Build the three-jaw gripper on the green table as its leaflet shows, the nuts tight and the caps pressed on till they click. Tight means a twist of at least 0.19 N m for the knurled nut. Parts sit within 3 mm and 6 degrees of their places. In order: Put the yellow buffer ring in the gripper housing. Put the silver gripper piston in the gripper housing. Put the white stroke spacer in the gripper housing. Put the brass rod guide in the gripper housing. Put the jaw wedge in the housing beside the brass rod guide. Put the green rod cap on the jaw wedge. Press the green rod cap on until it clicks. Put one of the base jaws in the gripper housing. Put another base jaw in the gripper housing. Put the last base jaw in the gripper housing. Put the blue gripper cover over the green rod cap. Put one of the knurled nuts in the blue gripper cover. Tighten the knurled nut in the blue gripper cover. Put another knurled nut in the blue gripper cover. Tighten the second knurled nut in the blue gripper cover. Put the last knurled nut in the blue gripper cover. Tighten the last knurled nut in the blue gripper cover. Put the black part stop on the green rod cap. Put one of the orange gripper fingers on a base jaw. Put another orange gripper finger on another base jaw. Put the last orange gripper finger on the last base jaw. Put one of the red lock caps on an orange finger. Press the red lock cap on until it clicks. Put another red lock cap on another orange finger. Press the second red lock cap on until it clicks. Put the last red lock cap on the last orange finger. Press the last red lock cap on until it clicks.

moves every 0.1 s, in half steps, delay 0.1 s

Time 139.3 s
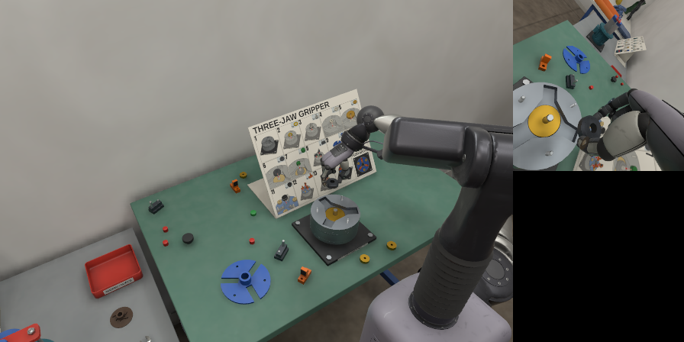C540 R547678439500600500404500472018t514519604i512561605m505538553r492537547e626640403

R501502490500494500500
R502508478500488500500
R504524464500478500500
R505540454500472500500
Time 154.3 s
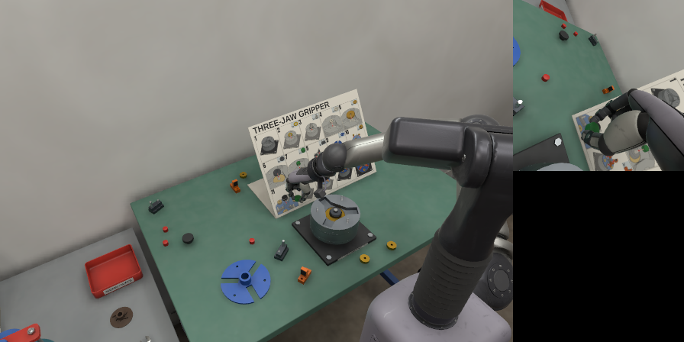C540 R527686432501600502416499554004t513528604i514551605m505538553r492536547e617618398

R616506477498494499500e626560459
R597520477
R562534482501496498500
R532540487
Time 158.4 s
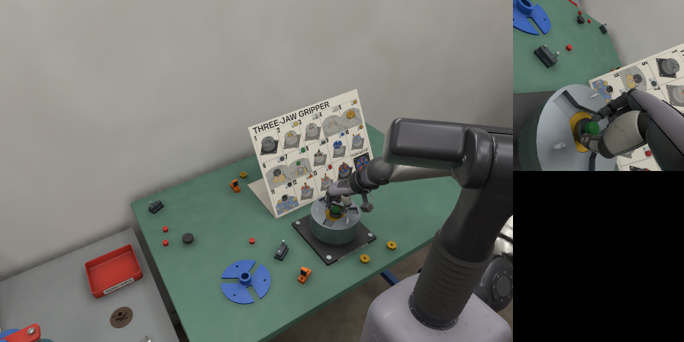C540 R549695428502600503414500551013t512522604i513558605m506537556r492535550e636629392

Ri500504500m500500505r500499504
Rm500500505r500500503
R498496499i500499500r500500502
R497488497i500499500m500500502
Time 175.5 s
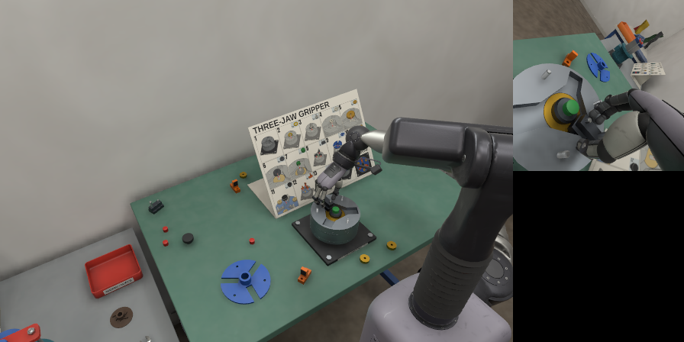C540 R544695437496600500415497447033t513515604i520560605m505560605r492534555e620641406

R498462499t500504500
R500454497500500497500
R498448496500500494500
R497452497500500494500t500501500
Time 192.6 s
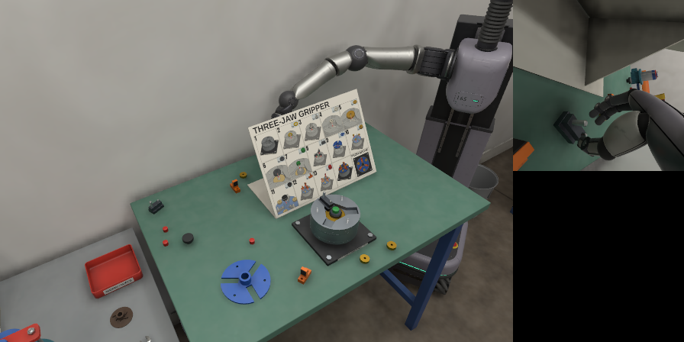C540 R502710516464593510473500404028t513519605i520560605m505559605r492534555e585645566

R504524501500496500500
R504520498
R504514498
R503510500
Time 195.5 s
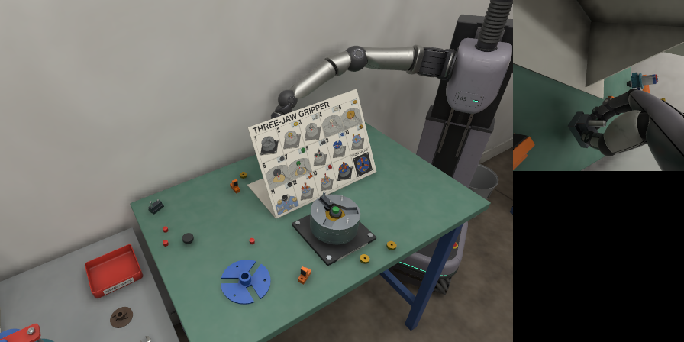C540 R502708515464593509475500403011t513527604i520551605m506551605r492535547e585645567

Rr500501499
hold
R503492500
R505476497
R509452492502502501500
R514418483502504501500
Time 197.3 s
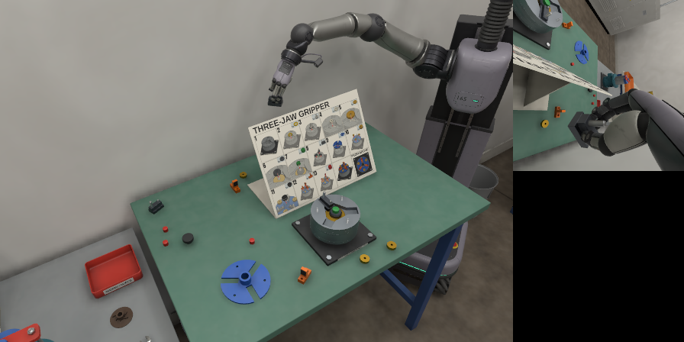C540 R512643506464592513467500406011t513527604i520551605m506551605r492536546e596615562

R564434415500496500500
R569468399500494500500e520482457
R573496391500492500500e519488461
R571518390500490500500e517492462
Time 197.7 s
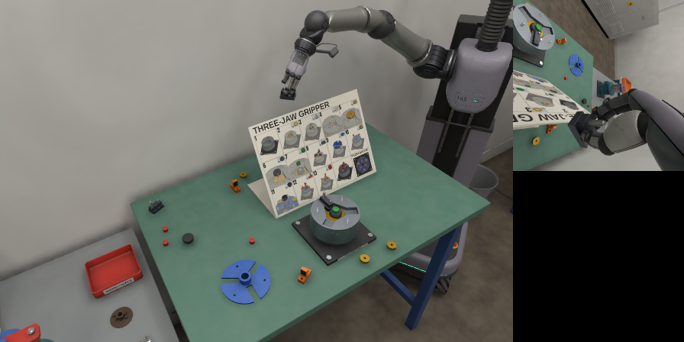C540 R523636491464592512470500405011t514527604i520551606m506551605r492536546e600611554

R570530392500490500500e518494457
R567540392500490500500e517502452
R567548395499488502500e514504452
R565556398500488500500
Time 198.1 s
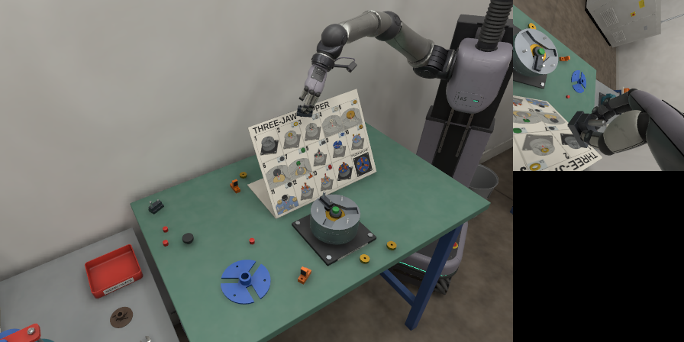C540 R534642473463592510476501403011t514527604i520551606m506551605r492536546e603611546

R564562399498488499500
R561566402498488499500
R560568404499486502500t502519492i498487495
R560570404499486502500
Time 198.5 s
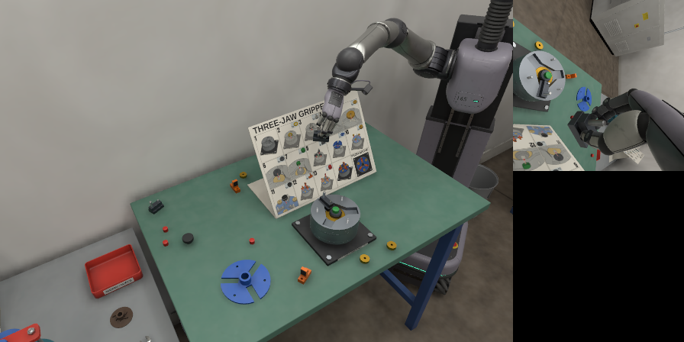C540 R544654456463593507483500402011t514527604i520551606m506551605r492536546e605614537

R558570405499486502500
R558574405500488500500
R557578410500488500500
R554586414500488500500
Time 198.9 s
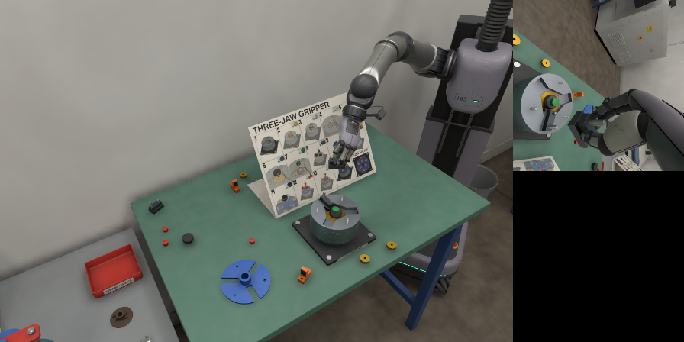C540 R553666440462592505490501401011t514527604i520551606m506551605r492536546e608622525

R549592423498490499500
R538594443497492500500
R527592462
R517578480
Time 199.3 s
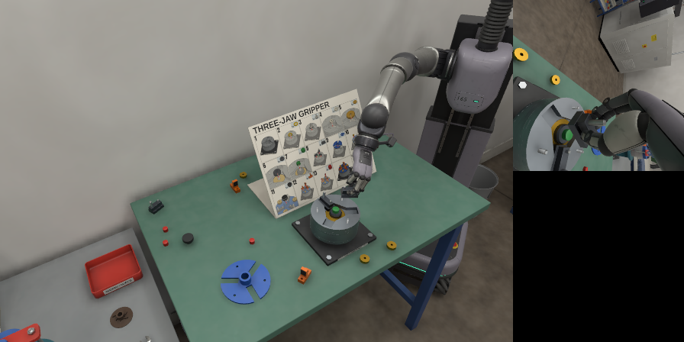C540 R559682429462593502495500400011t514527604i520551606m506551605r492536546e611634517

R509560492500498500500
R504534498
R504516501
hold
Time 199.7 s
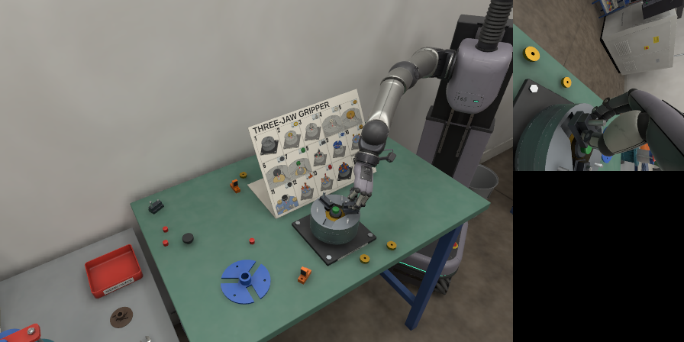C540 R560690428462593502496500400011t514527604i520551606m506551605r492536546e611638515

R503498503t501519493
hold
hold
hold
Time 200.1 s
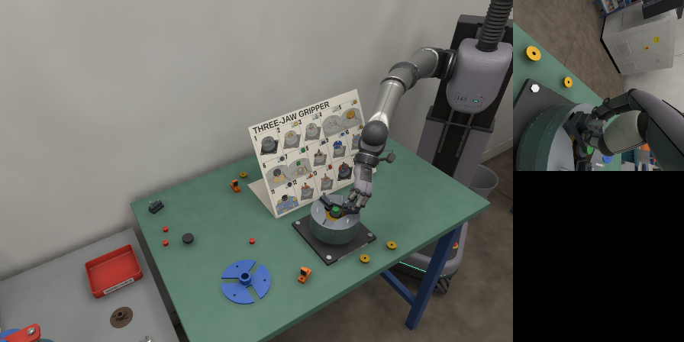C540 R560691428462593502496500400011t513527604i520551605m506551605r492536546e611639515

R503498503500498497500
R502498504499496489500
R499500507499494486500
R499500504
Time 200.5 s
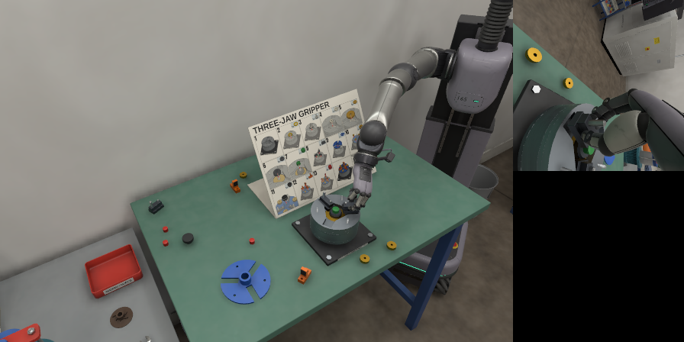C540 R560691429467594501497500400011t513527604i520551605m506551605r492536546e610641515

R500500503
hold
R503498500498500499500
hold
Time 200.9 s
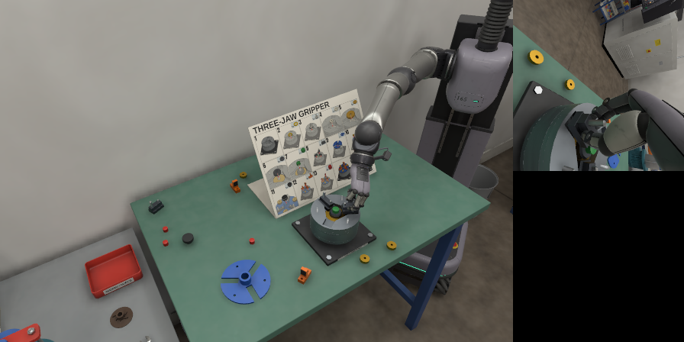C540 R559691429469595500498500400011t513527604i520551605m506551605r492536546e610643515

R500500500
R500498500
R500498500
R503498500500500503500
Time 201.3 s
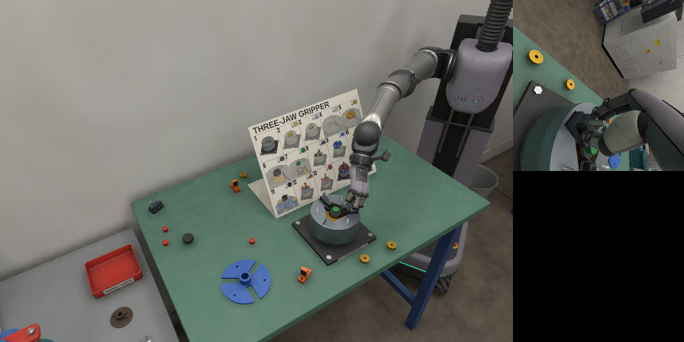C540 R559692428469595500498499400011t513527604i520551605m506551605r492536546e611645514

R504500501499500504500
R506502502498500506500
R506502502495500509500
R507504504495500509500
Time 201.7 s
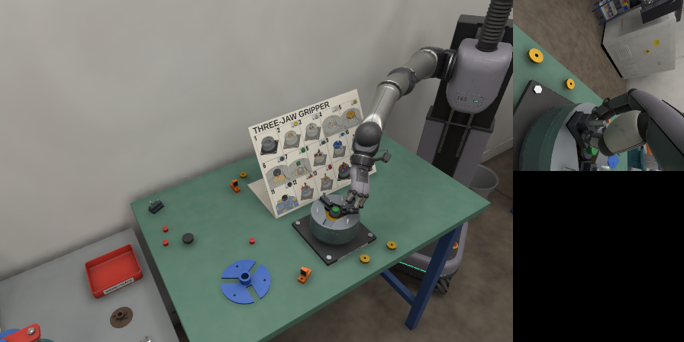C540 R559693428467594499498498400011t513527604i520551605m506551605r492536546e610642516

R507504504495500509500
R507506504494500508500
R507506504495500506500
R506504502496500505500
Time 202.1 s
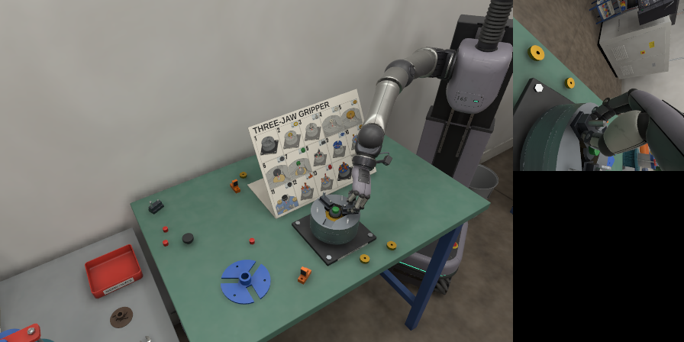C540 R560694429462593496499495400011t513527604i520551605m506551605r492536546e608637518

R505504504
R503502503
R503500503
hold
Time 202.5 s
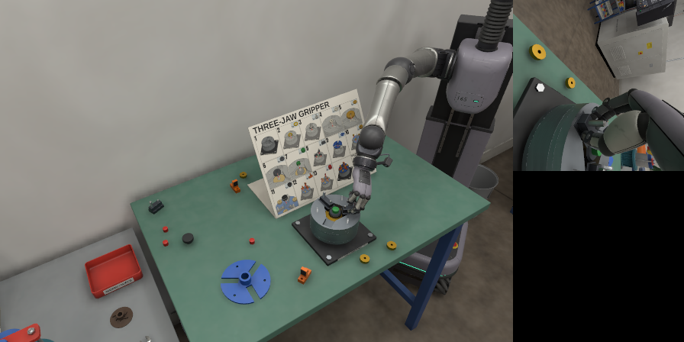C540 R560695429461592495499494400011t513527604i520551605m506551605r492536546e608636518

hold
Rt502514496i498490497m499492497
Rt501505499i499497499m500497499
R503500500t500499500i500501500m500501500
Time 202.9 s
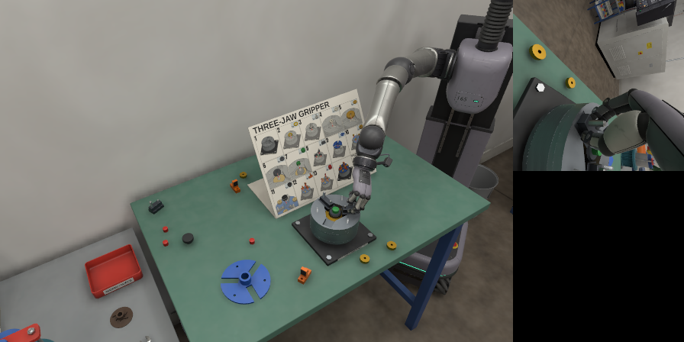C540 R560695429461592495499494400012t513526604i520551606m506551606r492536546e608636518

Rt500498500i500502500m500502500
Rt500497500i500504500m500503500
Rt500496500i500506500m500504500
Rt500493500i500510500m500507500r500499504
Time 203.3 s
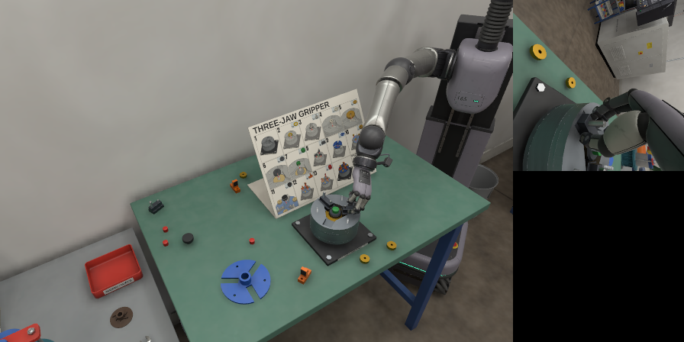C540 R560695429461592495499494400017t513524604i519552605m506554606r492536546e608636518

Rt500492500i501511501r500498506
Ri501510500r500498507
Rt500498500i501506500
R502498501t500501500r500500503
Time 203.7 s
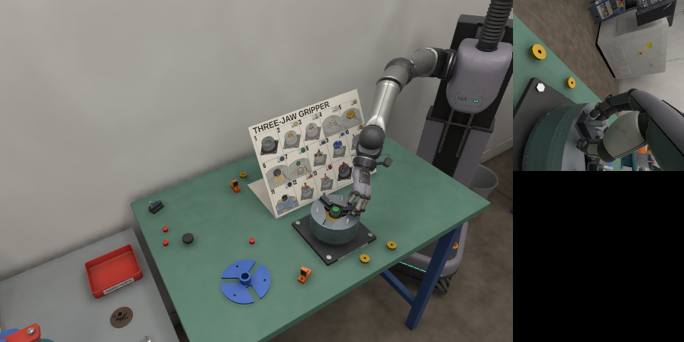C540 R560695429461592495499494400032t513517604i520563605m506560606r492534553e608636518

R502492501t500502500i500500501r500500502
R502486501t500505500i500499500m499498499
R503474500t501511498i499495499m499495498r500500499
R503464500502500501500t501516496i499492498m499492497r500500497
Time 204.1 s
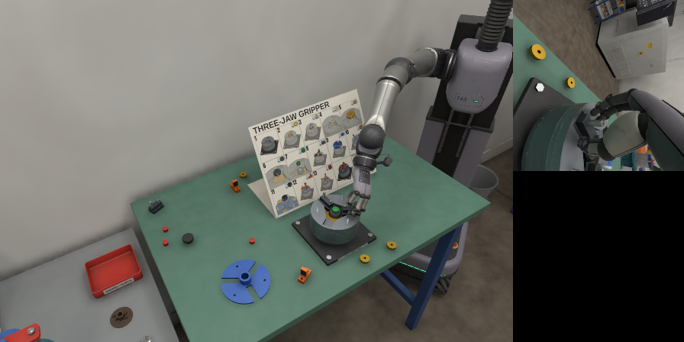C540 R560693429461592495499494400025t513522604i520562605m505558605r492534555e608636518

R504452501506500500500t500497500i500498500m500502500r500500501
R504448501507500498500t499492502r500500502
R503452500507500498500
R503460500507500498500m500502501
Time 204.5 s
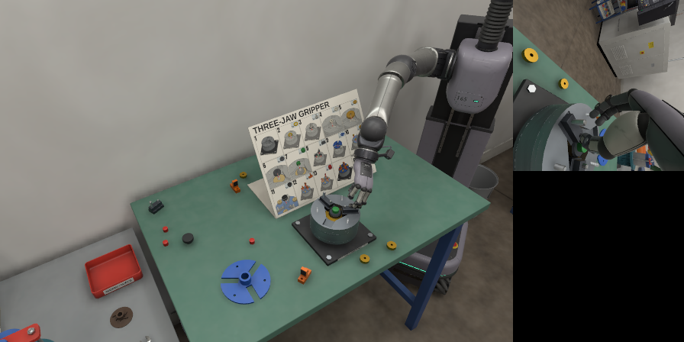C540 R560686429462593498499497400026t513521604i520560605m505559605r492534556e610634518

R503474500506500500500
hold
hold
hold
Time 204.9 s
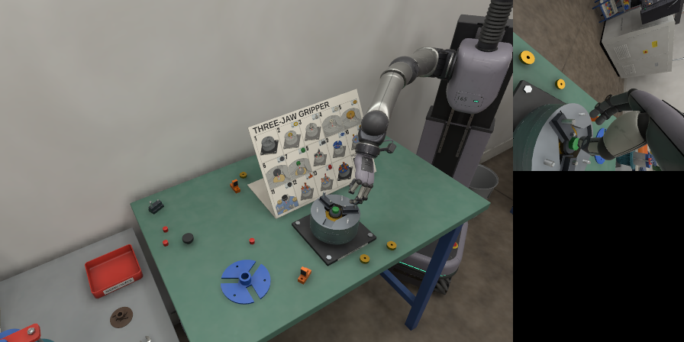C540 R560683429463593500499500400028t512519605i520560605m505560605r492534556e611635517

hold
R496486515500506497500
R486476532499512492500
R471468559499524486500
R457470582497532479500i500499500
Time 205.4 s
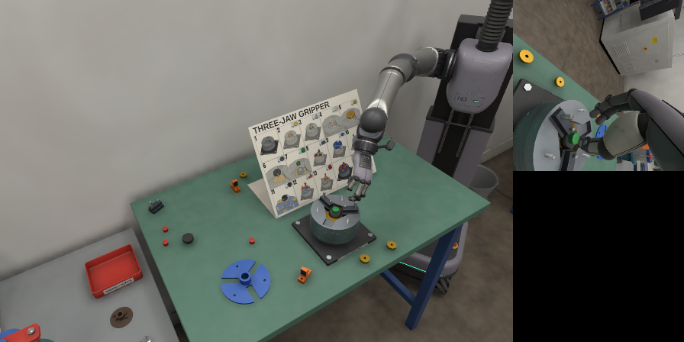C540 R558680433466594502493500400028t512519605i520560605m505560605r492534556e609631520

R452474595497538476500
R449480598495540475500
R453486594494540476500
R458492585494536479500
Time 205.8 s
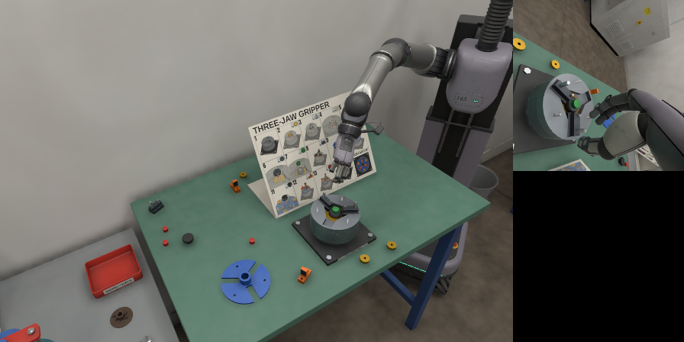C540 R549677449480598505471499404028t512519605i520559605m505560605r492534556e604623530

R469500568496528483500
R480508549496520489500e480494536
R490510528498512493500e486500522
hold
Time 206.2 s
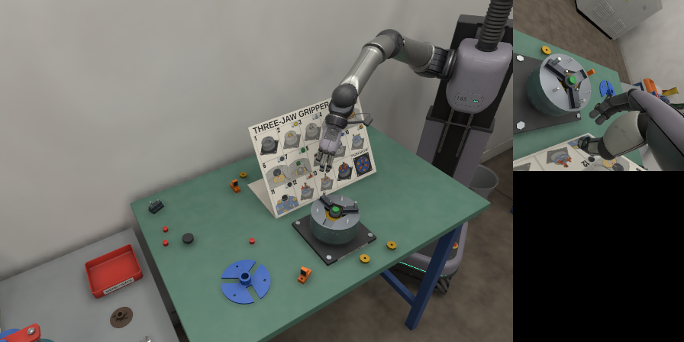C540 R545678458489599505458500409028t512519605i520559605m505560605r492534556e601620537

hold
hold
hold
hold
B501503498
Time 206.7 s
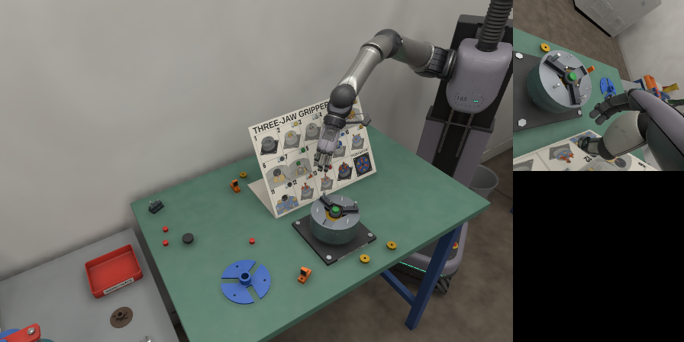C540 R545679458490599505457500410028t512519605i520559605m505560605r492534556e601620537

B503510495
B506518490
B509525486
B512531483
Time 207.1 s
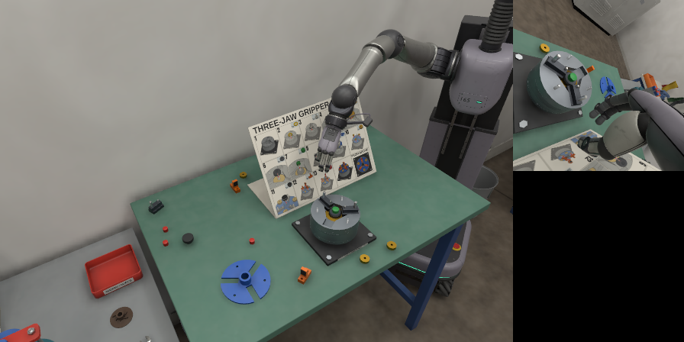C540 R547679457490599505455500411028t512519605i520559605m505560605r492534556e605620534

B514537479
B516543475
B518549472
B520554470
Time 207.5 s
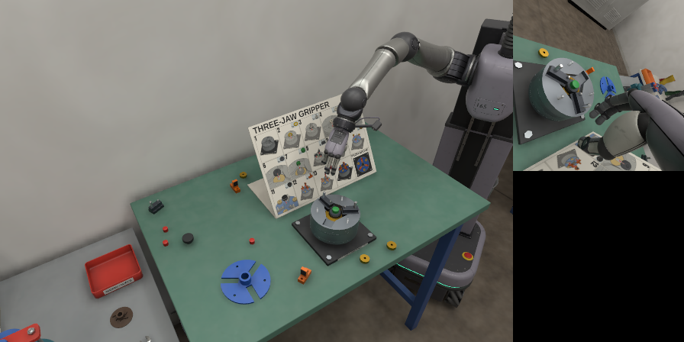C540 R551679454490599506449500414028t512519605i520559605m505560605r492534556e615620526

B522558467
B523561465
B525563464
B525566463
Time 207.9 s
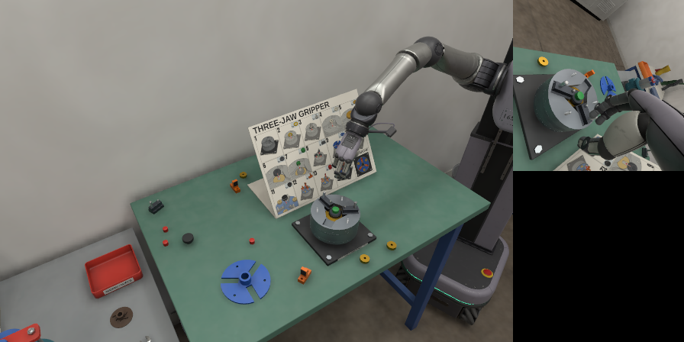C540 R558679447491599507440500420028t512519605i520559605m505560605r492534556e629620513

B526567462
B526568461
B526567461
B526566462
